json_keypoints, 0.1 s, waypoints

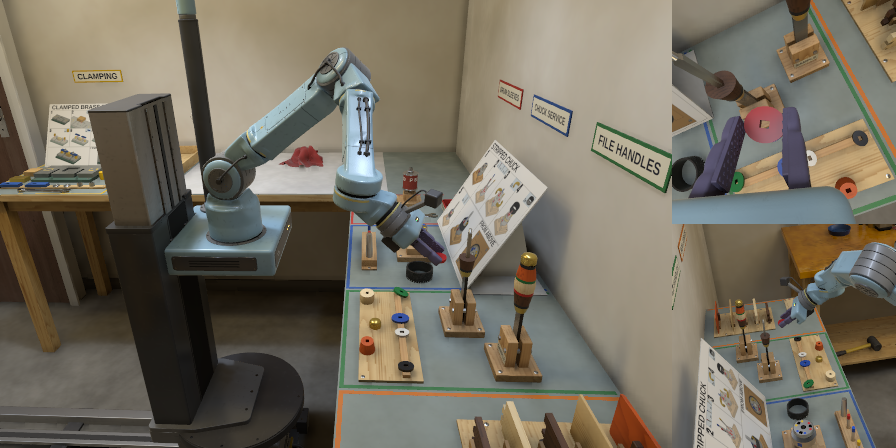R 550 -391 188, 74 -19 -64, -24 -97 1, 36. Base. Camera 419 -1148 592, -6 91 -41, 100 6 -2
{"arm": {"points": [460.8, -368.2, 265.1, 556.8, -364.5, 188.0, 543.4, -418.4, 188.7]}, "base": [0.0, 0.0, 0.000]}

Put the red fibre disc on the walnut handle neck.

{"arm": {"points": [488.7, -386.8, 308.8, 577.7, -351.3, 232.5, 583.7, -399.6, 232.6]}, "base": [0.1, 0.0, 0.000]}
